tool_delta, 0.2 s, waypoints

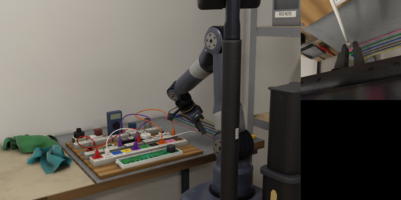R 213 477 1484, 49 85 19, -34 -1 94, 13. Base. Camera 547, -1 22 98, 100 3 0

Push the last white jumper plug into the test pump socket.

R473500454500507505487
